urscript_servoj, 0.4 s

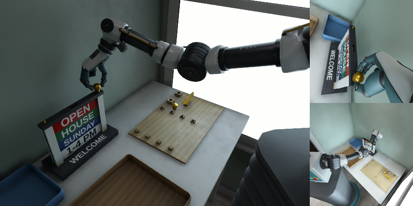R joints 52 39 51 50 -82 -45, 573 -525 258, -1 0 -100, 92 39 0, 27, tips 14 25 124, 24 67 125, 6 67 125, -10 40 66, -22 39 60. Torso joints 456. Base. Camera 438 218 698, -11 -81 -58, -99 11 3
servoj([0.9057, 0.6765, 0.8987, 0.8809, -1.4394, -0.7781])
rq_move(183)
set_thumb([0.014, 0.025, 0.124])
set_index([0.024, 0.067, 0.125])
set_middle([0.006, 0.067, 0.125])
set_ring([-0.010, 0.040, 0.066])
set_little([-0.022, 0.039, 0.060])
set_torso([0.456])
set_base([0.000, 0.000, 0.0000])

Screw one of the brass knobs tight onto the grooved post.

servoj([0.6757, 0.6403, 1.2466, 0.5450, -1.3305, -0.0216])
rq_move(240)
set_thumb([0.021, 0.069, 0.103])
set_index([0.021, 0.045, 0.117])
set_middle([0.005, 0.046, 0.116])
set_ring([-0.010, 0.041, 0.063])
set_little([-0.021, 0.039, 0.057])
set_base([0.000, 0.000, 0.0001])
